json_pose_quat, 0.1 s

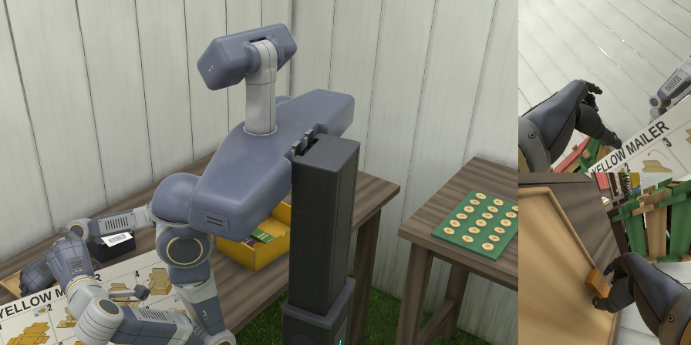R 641 152 829, 50 -3 -86, 11 99 3, 34, tips 15 13 124, 15 80 125, 6 43 75, -10 40 66, -22 39 60. L 348 268 1148, 78 -32 -54, -41 38 -83, 72, tips 15 12 123, 15 -106 123, 6 -44 75, -10 -40 66, -21 -39 60. Base. Camera -449 925 1904, 40 -77 -50, -88 -47 0
{"right": {"position": [0.641, 0.152, 0.829], "rotation": [0.261, 0.054, 0.964, -0.001], "gripper": 0.034, "thumb": [0.015, 0.013, 0.124], "index": [0.015, 0.080, 0.125], "middle": [0.006, 0.043, 0.075], "ring": [-0.010, 0.040, 0.066], "little": [-0.022, 0.039, 0.060]}, "left": {"position": [0.348, 0.268, 1.148], "rotation": [0.306, -0.412, 0.773, -0.372], "gripper": 0.072, "thumb": [0.015, 0.012, 0.123], "index": [0.015, -0.106, 0.123], "middle": [0.006, -0.044, 0.075], "ring": [-0.010, -0.040, 0.066], "little": [-0.021, -0.039, 0.060]}, "base": [0.000, 0.000, 0.000]}

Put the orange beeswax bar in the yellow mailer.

{"right": {"gripper": 0.029, "thumb": [0.015, 0.018, 0.124], "index": [0.015, 0.075, 0.125], "middle": [0.006, 0.044, 0.075], "little": [-0.021, 0.039, 0.060]}, "left": {"thumb": [0.015, 0.011, 0.123], "index": [0.015, -0.105, 0.124], "middle": [0.006, -0.043, 0.075], "ring": [-0.010, -0.040, 0.067], "little": [-0.021, -0.038, 0.061]}}
